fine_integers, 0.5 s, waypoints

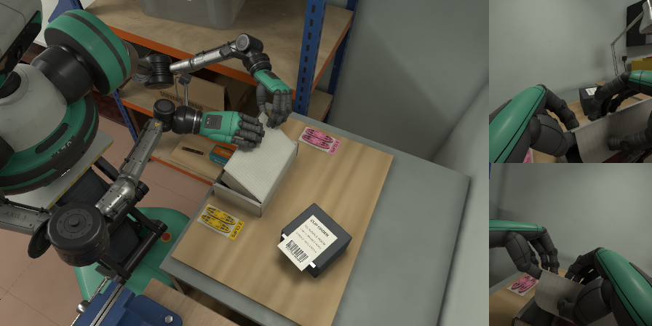R 415 307 142, 45 50 -74, 83 7 55, 31, tips 16 24 123, 21 69 124, 4 71 125, -12 72 121, -27 69 109. L 442 352 143, 30 -64 -71, -88 9 -46, 1, tips 12 -34 124, 20 -49 123, 7 -53 125, -13 -53 120, -28 -50 109. Base. Camera 721 -195 888, -30 46 -83, 85 52 -3
41518,30716,14213,17877,22685,11187,3142,1554,2380,12345,2133,6911,12447,408,7133,12456,-1209,7173,12138,-2747,6948,10933,44152,35205,14316,16740,-21987,11204,121,1232,-3439,12365,2004,-4856,12251,731,-5264,12544,-1256,-5251,12009,-2775,-5007,10918,0,0,0

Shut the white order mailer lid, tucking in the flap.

40744,30621,11346,14999,20802,13355,3391,1393,2213,12343,2042,7081,12496,405,7052,12435,-1210,7110,12167,-2769,6868,10931,43075,35109,12705,16371,-22945,12926,48,1819,-5794,11454,2036,-4446,12048,459,-4016,11890,-1157,-5145,11905,-2769,-5003,10918,17,-3,-5
